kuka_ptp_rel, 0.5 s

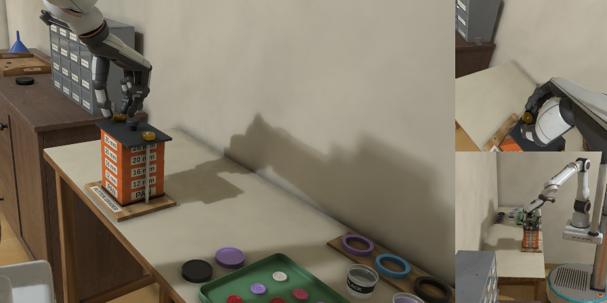R joints -65 6 104 -44 51 40, 365 509 1003, -1 -2 -100, 87 48 -2, 36, tips 21 37 177, 34 95 178, 9 95 178, -14 57 94, -30 56 85. Torso joints 432. Base. Camera 179 -520 1331, 40 84 -38, 92 -39 9

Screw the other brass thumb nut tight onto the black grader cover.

PTP_REL {A1 2.68, A2 -0.91, A3 2.19, A4 9.85, A5 -7.42, A6 -13.23}
GRIP(35.8)
